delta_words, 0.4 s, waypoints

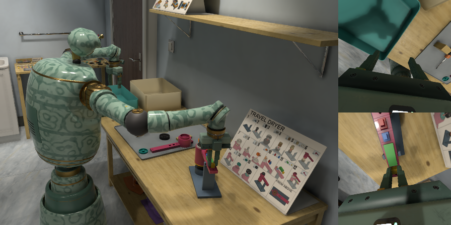R 189 627 1036, 0 100 0, 99 0 11, 15. L -325 583 1869, 0 100 0, 74 0 -67, 80. Base. Camera 792, 1 38 93, 100 -3 0

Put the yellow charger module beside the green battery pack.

R left 1 down 4 near 1 tipaway 0 close 6 L right 0 tipaway 0 B500500500
